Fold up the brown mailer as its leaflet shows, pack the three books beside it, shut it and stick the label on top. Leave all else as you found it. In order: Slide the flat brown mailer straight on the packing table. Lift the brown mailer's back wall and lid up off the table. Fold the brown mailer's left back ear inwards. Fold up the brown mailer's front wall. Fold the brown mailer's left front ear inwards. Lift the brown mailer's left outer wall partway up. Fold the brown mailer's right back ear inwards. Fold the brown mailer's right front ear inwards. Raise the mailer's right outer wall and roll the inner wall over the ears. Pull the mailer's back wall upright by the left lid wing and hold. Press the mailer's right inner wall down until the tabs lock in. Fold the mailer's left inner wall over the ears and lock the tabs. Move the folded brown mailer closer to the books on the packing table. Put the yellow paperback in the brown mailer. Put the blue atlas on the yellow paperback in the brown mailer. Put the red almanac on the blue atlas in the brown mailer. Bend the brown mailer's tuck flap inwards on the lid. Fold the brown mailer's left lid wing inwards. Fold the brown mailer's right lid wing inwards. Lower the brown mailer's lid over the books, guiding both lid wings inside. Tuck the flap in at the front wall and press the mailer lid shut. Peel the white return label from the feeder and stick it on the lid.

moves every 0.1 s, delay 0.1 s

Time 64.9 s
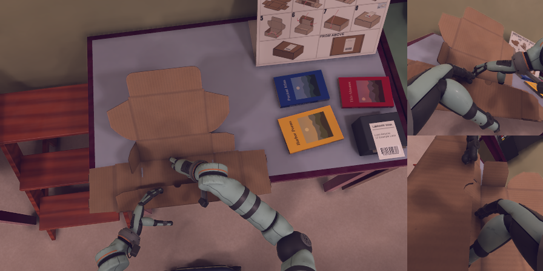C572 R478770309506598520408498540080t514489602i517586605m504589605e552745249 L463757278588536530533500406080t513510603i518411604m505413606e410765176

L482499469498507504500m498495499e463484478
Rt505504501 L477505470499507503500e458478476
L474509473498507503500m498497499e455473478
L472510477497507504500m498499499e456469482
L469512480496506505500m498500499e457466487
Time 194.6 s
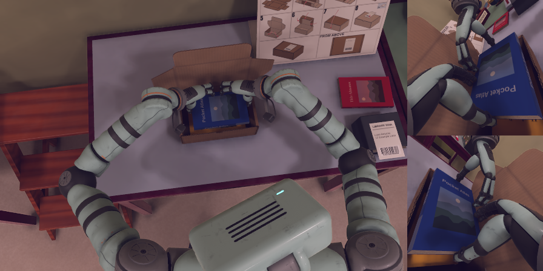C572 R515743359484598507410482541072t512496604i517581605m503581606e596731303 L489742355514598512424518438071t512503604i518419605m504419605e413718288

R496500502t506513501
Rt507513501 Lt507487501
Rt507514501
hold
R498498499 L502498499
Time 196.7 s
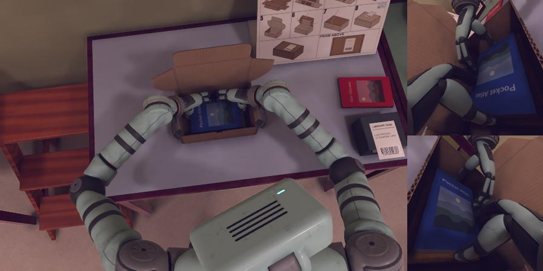C572 R514763361484598508411482541071t513498604i517581605m503581606e591739298 L487763358514598512423518439070t513502604i518419605m504419605e416729284

R500497499t507506503m500507500 L501497499t508494502i500495500m500493500
R501497499t507505502i500504500 L500497499t507495502
R502498499t506505501i500502499 L499498499t506495501i500497500
Rt505504501 L500498499t505496501
Rt503502500 Lt503498500
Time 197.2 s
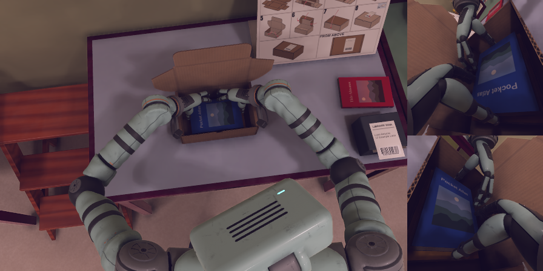C572 R514763361484598508411482541076t516497606i517586605m503587606e592739298 L487763358514598512423518438077t516503606i518414605m504413605e415728284

Rt502500500 Lt502499500
Rt501500500 Lt501500500
Rt500499500
R501497498t500496499i501506498m501502500 L500497498t499503499i500498499m500498500
R502497499t499496499 L499497498t499504498
Rt498495499 Lt498505498
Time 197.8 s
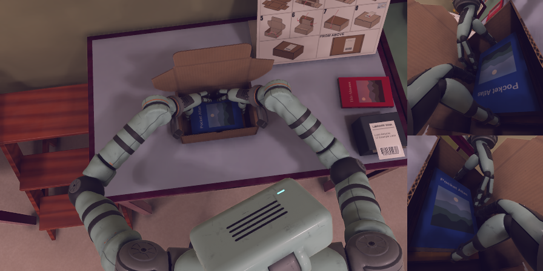C572 R514763361483598508411481541079t516495605i517584606m503588606e592739298 L487763358514598512424518438079t517505605i518413605m504412605e415728284

Rt497496499i500503499 Lt497505499
R501498499
hold
Rt499500500 Lt499500500
hold
R501498499
R502498499 L501498499
hold
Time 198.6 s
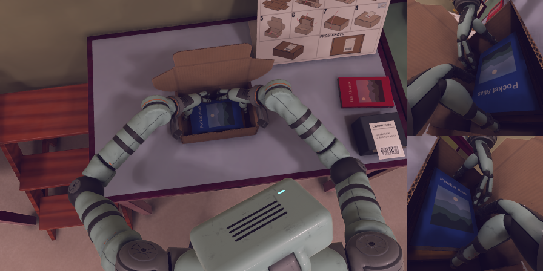C572 R515763361483598508411481541080t513490603i518588605m504589606e592739298 L486763358514598512424518438080t513510603i518414605m504411605e415728283

hold
L501499499
hold
hold
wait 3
R501485498t500502500i500499500m500498499 L501484499t500498501i500498500m500502500
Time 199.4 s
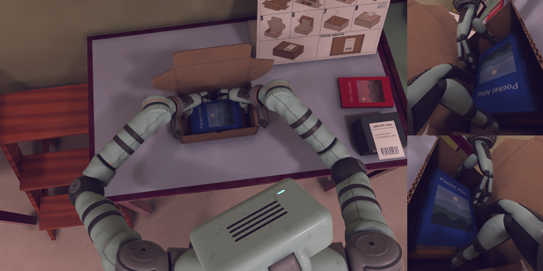C572 R515763361483598508411481541080t513490603i518588605m504589606e592739298 L487763358514598512424518438080t513510603i518414605m504411605e415728283

R501470498t500504501i500497501m500499500 L501469498
R502458498t500501500i500499500m500499500e501484512 L500458497
R502453497i500502499e501482514 L500453497
R501469497 L500469497
R501489498 L500489498
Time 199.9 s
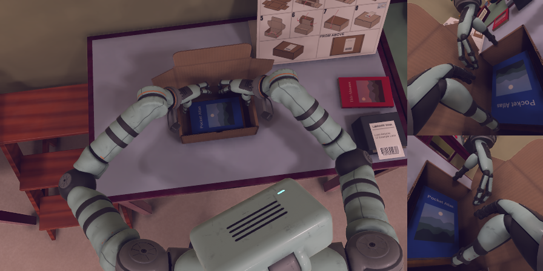C572 R515745361483598508411481542080t513492604i518584606m504588605e594733302 L487745357514598512424519438080t513508604i518413605m504412605e412720287

hold
hold
R522498495498504498500t500499500i500504499m500501500 L488493484496494504500
R544496491497509495500t500493497i500510495m500506497 L476488469493488507500e479482485
R552495489497510495500t499489495i500515493m500512494 L473486463492486508500
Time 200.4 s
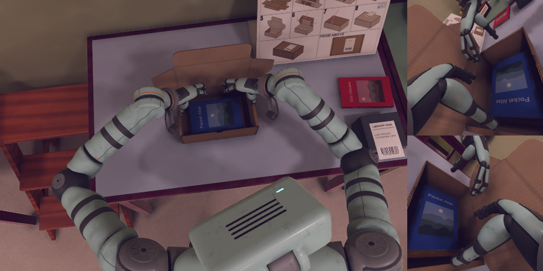C572 R519744360485599507412483544080t513491603i518584606m504588605e597731302 L484743355512599510426515435080t513508604i518413605m504412605e409716286

R552496489496510495500t499485491i500516491m500514491 L475487465492487507500
R552497491496510495500t499483488i500518488m500514491e535494487 L484493478495492505500
R552497493496511495500t501488490i500514489m500511491e533494485 L494498493498497502500
R552497497497512495500t501494494i500511491m500508494e531492484
R552497500498513496500t501498497i501508492e529490484
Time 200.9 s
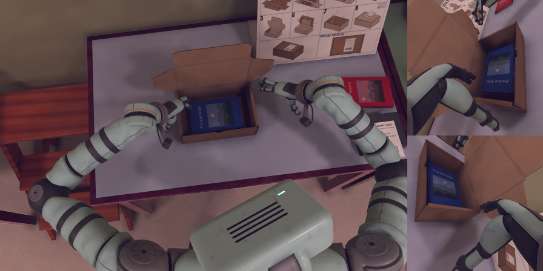C572 R548742355495600503421494562080t512471592i517605596m504606595e618728294 L473739341501600501438502422080t513508604i518413605m504412605e400707279

R552497504498515498500i500503496e525492484
R551498509499516499500
R551499512499517499500
R550500513500518499500
R549503514500518499500
